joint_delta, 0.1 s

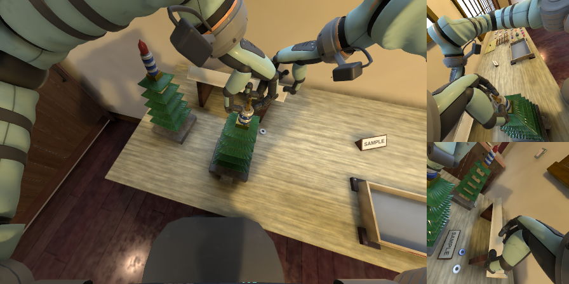R joints 87 79 -47 122 113 -79 45, 502 -157 204, 0 0 -100, 71 70 0, 20, tips 14 17 91, 14 62 91, 5 37 62. L joints 107 42 -52 111 129 -88 51, 383 -61 252, -23 2 -97, -24 97 7, 11, tips 14 -22 91, 15 -54 92, 6 -38 55. Torso joints 129. Base. Head 0 46. Camera 218 -1 452, 46 0 -89, 0 -100 0

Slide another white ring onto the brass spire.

R500500500500500500500499t500500500i500500500m500500500 L498500499501497501499489t500497498i501505498m500500500 B500500500
